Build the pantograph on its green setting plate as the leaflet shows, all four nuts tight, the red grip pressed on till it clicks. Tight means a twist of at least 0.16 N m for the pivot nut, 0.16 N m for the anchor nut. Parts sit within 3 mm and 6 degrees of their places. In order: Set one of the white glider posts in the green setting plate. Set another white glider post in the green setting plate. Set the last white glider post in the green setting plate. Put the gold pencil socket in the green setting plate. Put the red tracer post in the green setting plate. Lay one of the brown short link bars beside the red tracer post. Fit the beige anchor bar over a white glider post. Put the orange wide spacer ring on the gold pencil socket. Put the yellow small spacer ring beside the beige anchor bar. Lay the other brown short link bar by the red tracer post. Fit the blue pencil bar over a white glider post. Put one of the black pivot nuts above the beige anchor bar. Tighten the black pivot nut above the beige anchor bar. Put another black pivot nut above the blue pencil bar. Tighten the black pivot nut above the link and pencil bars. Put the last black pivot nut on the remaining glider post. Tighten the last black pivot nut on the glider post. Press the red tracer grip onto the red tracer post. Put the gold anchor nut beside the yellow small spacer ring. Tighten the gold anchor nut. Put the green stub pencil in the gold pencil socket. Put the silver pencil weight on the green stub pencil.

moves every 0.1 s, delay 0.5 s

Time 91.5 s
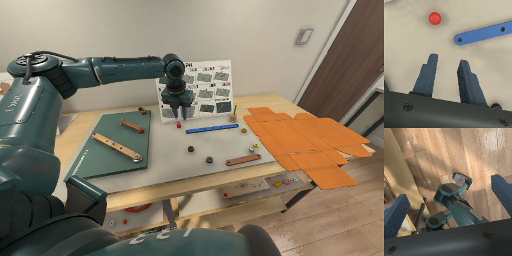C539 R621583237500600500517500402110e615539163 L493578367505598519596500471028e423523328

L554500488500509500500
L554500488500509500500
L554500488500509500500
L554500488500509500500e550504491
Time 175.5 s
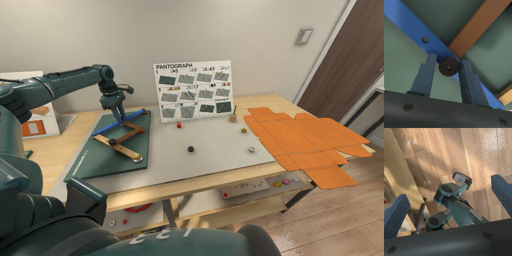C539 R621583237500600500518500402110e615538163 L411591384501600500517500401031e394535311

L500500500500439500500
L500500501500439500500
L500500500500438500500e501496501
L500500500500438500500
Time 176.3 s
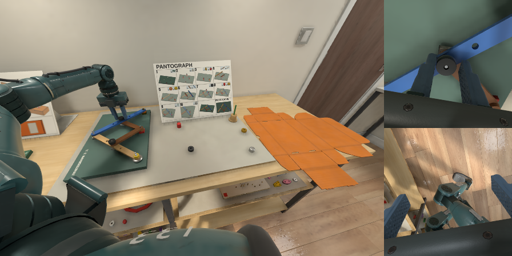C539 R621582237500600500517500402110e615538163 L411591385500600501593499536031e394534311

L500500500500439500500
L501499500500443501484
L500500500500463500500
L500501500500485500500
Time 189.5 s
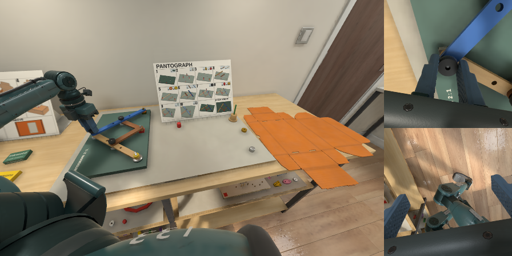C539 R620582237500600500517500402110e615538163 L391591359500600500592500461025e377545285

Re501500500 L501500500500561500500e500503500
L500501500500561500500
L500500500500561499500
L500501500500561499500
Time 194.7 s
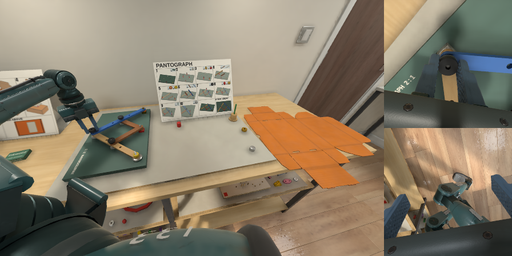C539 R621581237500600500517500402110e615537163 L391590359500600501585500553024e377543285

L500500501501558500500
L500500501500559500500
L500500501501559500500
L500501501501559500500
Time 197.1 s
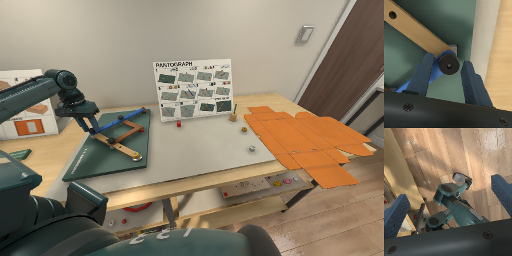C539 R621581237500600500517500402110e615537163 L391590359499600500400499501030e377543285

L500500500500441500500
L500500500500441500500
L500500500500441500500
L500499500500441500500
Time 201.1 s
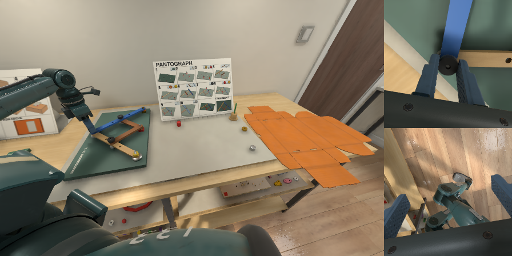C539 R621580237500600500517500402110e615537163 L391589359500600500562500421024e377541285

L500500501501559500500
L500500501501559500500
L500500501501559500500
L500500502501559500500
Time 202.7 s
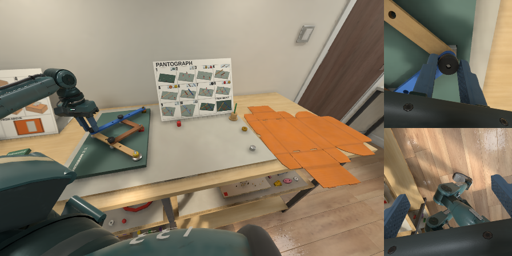C539 R621580237500600500517500402110e615537163 L391589359500600500400500501033e377540285

L500499500500444500500
L500500500500442500500
L500501500500442500500
L500500500500442500500
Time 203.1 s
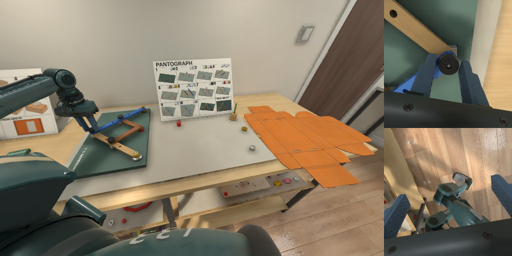C539 R621580237500600500517500402110e615537163 L391589359500600500401500488031e377540285

L500500500500442500500
L499500500500441500500
L500500501501441500500
L500500501501442500500
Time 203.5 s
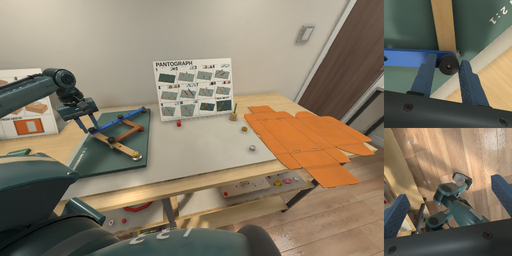C539 R621580237500600500517500402110e615537163 L391589359500600500441501419031e377540285

L500500500500442500500
L499500500500442500500e499502500
L500500500500442500500
L500500500500442499500
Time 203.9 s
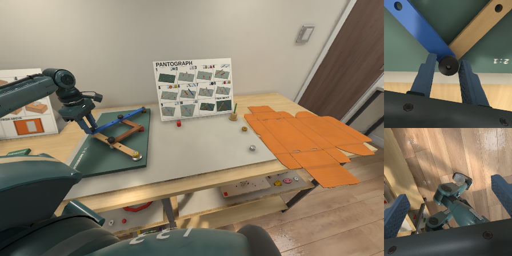C539 R621580237500600500517500402110e615537163 L391589359500600501522501402031e377539285

L500500500500442499500
L500500500500442500500
L500500500500442500500
L500500500500442500500
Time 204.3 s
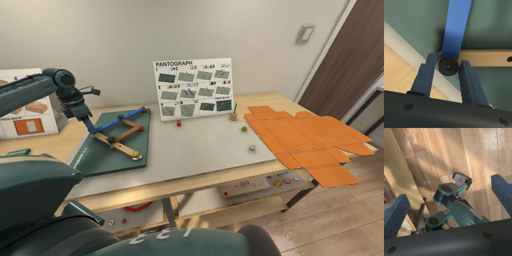C539 R620580237500600500517500402110e615537163 L391588359500600502587501451031e377540284

L499500500501441500500
Re501500500 L500500500501441500500e500503500
L500500500500442500500
L501500500500442499500
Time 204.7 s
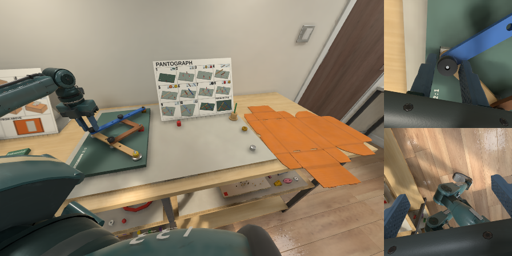C539 R621580237500600500517500402110e615537163 L391589359499600501595500532031e377539285

L500500499500442500500
L500500499501446500484
L500500500500465500500
hold
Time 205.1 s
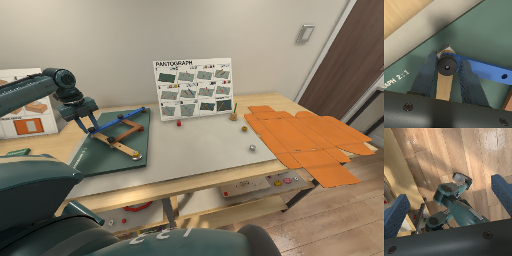C539 R621579237500600500517500402110e615537163 L391588359499600501539499592031e377540285

L500500501500498500500
L500500501501504500500
L500500501501524500500
L500500501500546500500
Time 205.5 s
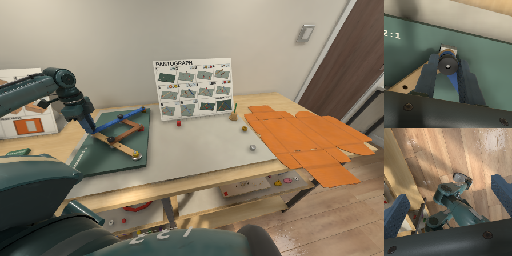C539 R621579237500600500517500402110e615537163 L391588359499600500469499595025e377539285

L500500501500558500500
L500500501500560500500
L500500501500560500500
L500500501500560500500
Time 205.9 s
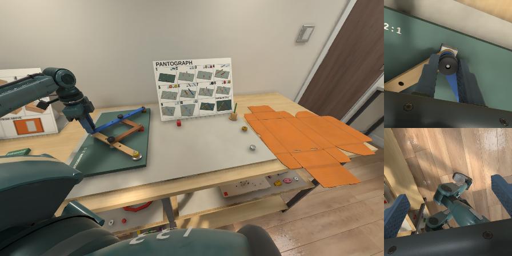C539 R621579237500600500517500402110e615537163 L391588359499600501480499598025e377539285

L500501501501560500500
Re501500500 L500501501501560500500e499503499
L500500501501560501500
L500500501500560501500
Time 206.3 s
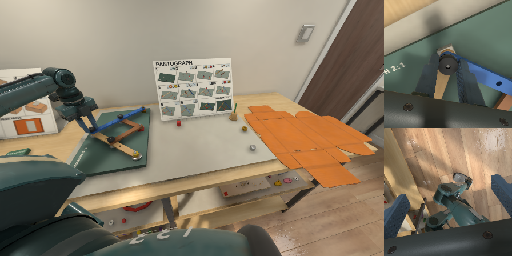C539 R621579237500600500517500402110e615537163 L391588359499600501560500580025e377539285

L500501501500560500500
L500501501500560500500
L500501501501560500500
L500501501501560500500
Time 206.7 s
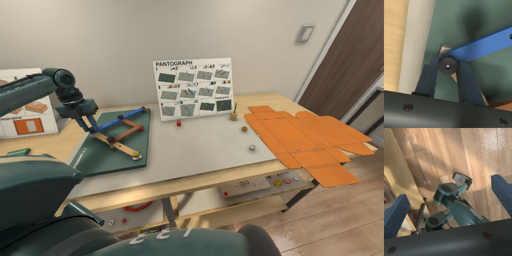C539 R621579237500600500517500402110e615537163 L391588359500600501600500506025e377540284

L500500502501560500500
L500500502501560501500
L500501502501560501500
L500501502501561500500
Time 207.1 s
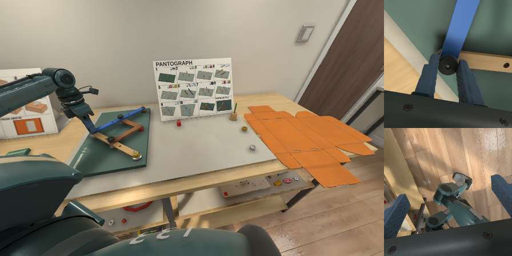C539 R621579237500600500517500402110e615537163 L391588359500600501569500428025e377539285

L500501502501561500500
L501501502501561500500
Re501500500 L501501502501561500500e500503500
L501500501501557499500
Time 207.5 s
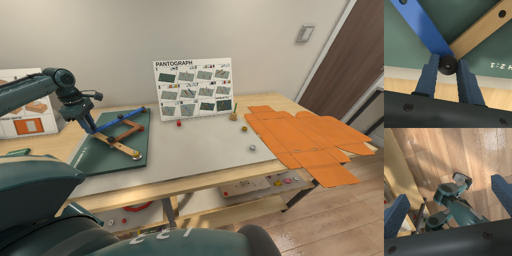C539 R621579237500600500517500402110e615537163 L391588359500600500490500401025e377539285

L501500501500537499500
L501500501500516500500
hold
hold
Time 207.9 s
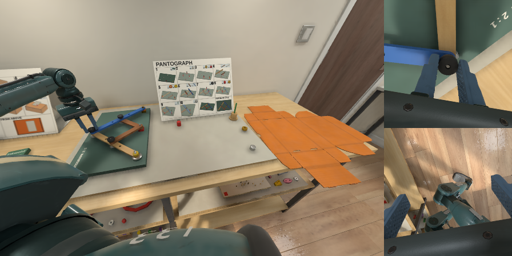C539 R621579237500600500517500402110e615537163 L391589359499600500418500443025e377539285

L501500500500501499515
L501500500500501499509
hold
hold
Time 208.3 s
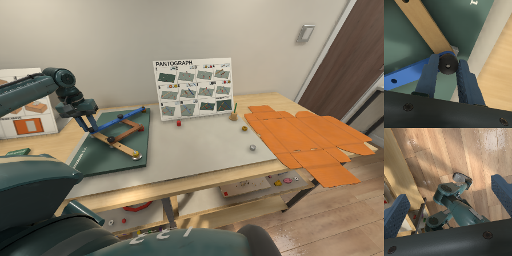C539 R621579237500600500517500402110e615537163 L391588359500600500404500472025e377540285

L500499500500499500500
L503490501500493501500
L508480502500485501500
L525479507501476500500
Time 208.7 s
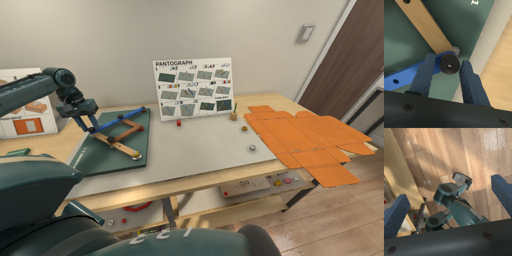C539 R621579237500600500517500402110e615537163 L391588359500600500404500473034e377540285

L542485511500468499496
L552493513500464500500
L554497514500462500500e516501529
Re498496499 L554500514500462500500e518499530
L554500514500462499500
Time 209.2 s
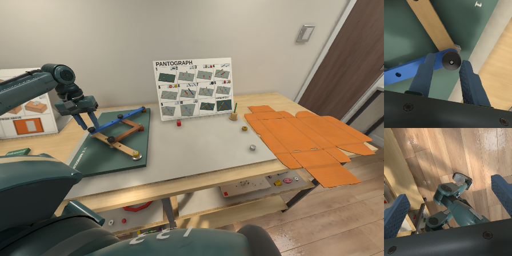C539 R621579237500600500517500402110e615537163 L393583359500600500409500459034e378540288

L554500514501463499500
L554500514501463499500
L555500515501462498500
L555500515501462498500
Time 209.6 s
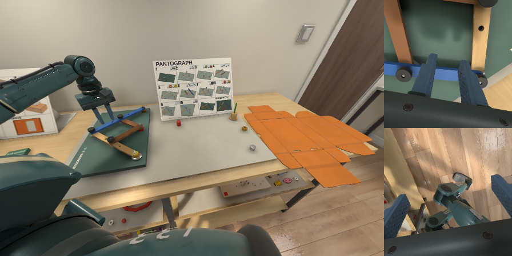C539 R621580237500600500517500402110e615537163 L415581365500600501441501419030e385541300

L554501514500463498500e533499529
L554501514500463498500e536497528
L554500514500462498500e539498526
L554502513500462499500e542500524
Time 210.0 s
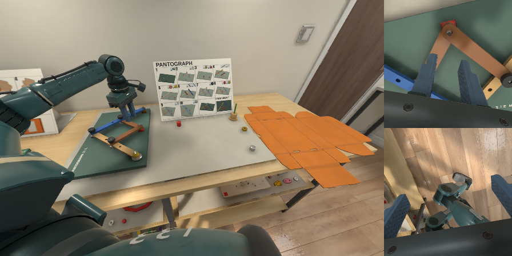C539 R621580237500600500517500402110e615537163 L437581371501600502491502400030e395542313

L550508513499463500500e544501522
L544515511498463502500e542503517
L530521508498463501500
L517522504500465500500
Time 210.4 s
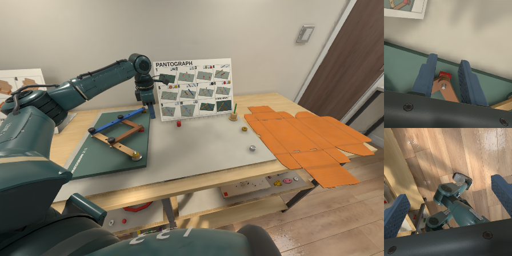C539 R621580237500600500517500402110e615537163 L460581377502600503543501410030e410542324

L506515502500477500500
L502506500
hold
hold
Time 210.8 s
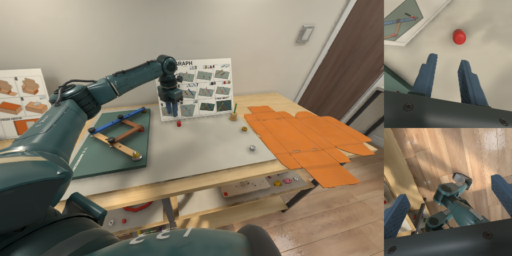C539 R620580237500600500517500402110e615537163 L480585382500600501584500445030e427543331

hold
hold
Re499491499 L500508501e499499499
L500516501
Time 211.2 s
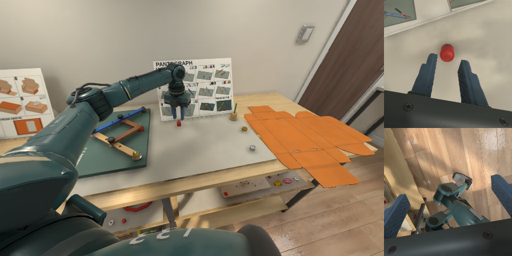C539 R620580237500600500517500402110e615537163 L483590383500600500595500470030e429545332

L499519501
L499517500
L500511500
L499508500
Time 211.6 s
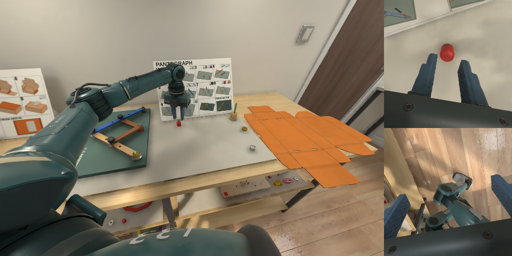C539 R621581237500600500517500402110e615536163 L483592383500600500595500469030e429546332

hold
hold
hold
L500500500500500500481
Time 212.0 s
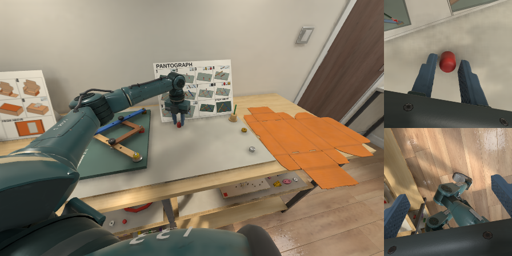C539 R620582237500600500517500402110e615536162 L483600383500600500595500469030e428549331

hold
hold
hold
hold
hold
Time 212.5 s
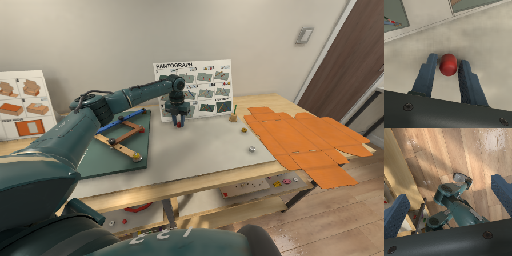C539 R621582237500600500517500402110e615536162 L483601383500600500595500469030e428549331

L499495500
L498487499500499500500
L489480496500497500500
L474480492500495499500
L461483488500493499500
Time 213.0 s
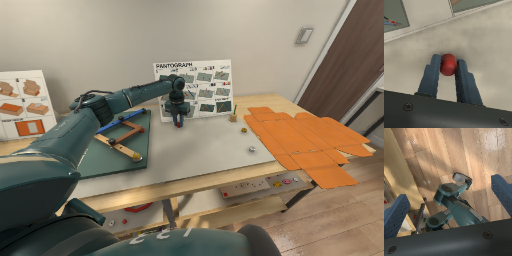C539 R621582237500600500517500402110e615536162 L483601383500600500595500469021e428549331

L454487486500493500500
L453489485500493500500
L452490484500493500500
L453491484500493500500e464492476
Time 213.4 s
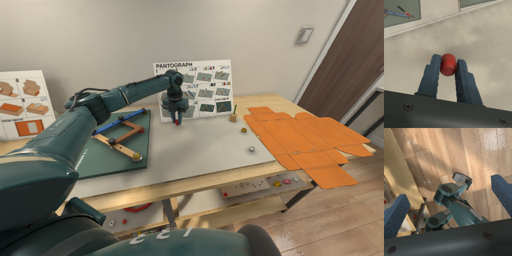C539 R620582237499600500517500402110e614536162 L477594382500600501596500473021e423547330

L456491486499493500500
L462492488499493500500
L469494490500494500500
L479496493500495500500
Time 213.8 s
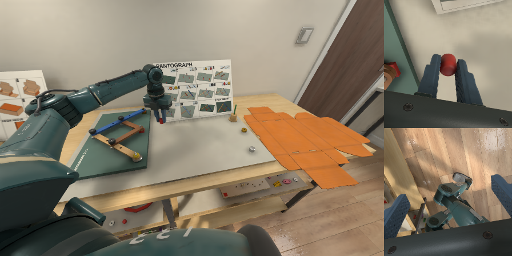C539 R620582237500600500517500402110e615536162 L458589375501600502599500483021e406546321

L491498497
hold
hold
L500500500
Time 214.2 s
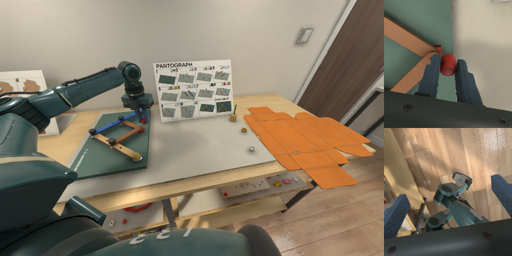C539 R621582237500600500517500402110e615536162 L442586370501600502600499493021e394543312

hold
L500504500
L500508500
L500510500
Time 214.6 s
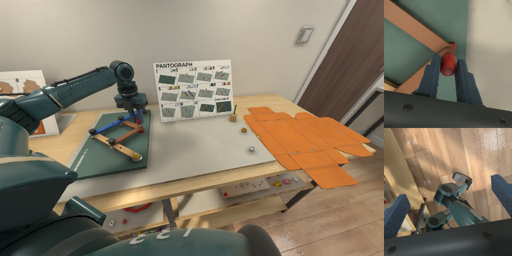C539 R621582237500600500517500402110e615536162 L439585369501600501600499495021e393543310

L500509500
L500509500
L500508500
L500505500
hold
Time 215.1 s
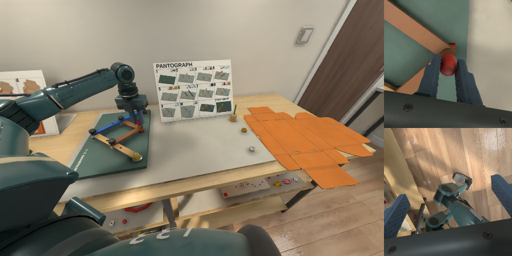C539 R621582237500600500517500402110e615536162 L439588369501600501600499495021e393544310

L500501500
L500499500
L500498500
L500497500
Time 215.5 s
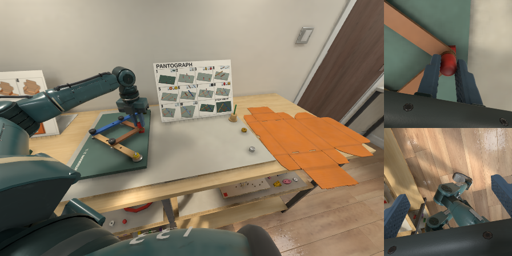C539 R620582237500600500517500402110e615536163 L439590369501600502600499495021e393544310

hold
hold
hold
L500501500
L500502500500500500515
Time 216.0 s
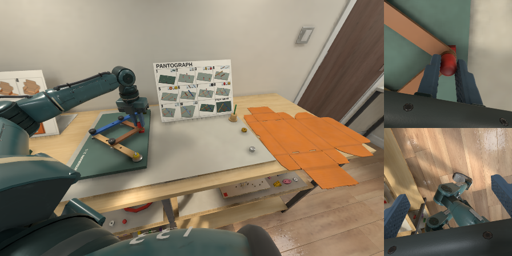C539 R620582237500600500517500402110e615536162 L439590369501600501600499495021e393544310

L500502501500500500509
hold
L500501500
L500499500
L500488500
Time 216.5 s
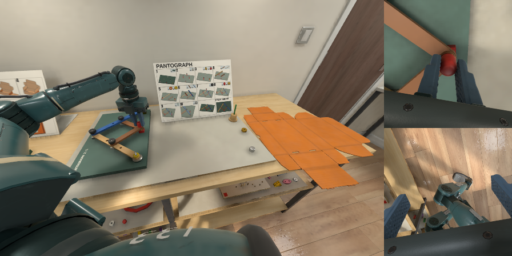C539 R621582237500600500517500402110e615536162 L439590369501600501600499495021e393544310

L503477500
L518478500500504500500
L535485500500508500500
L546494500500510500500
L549500500500510500500e526499522
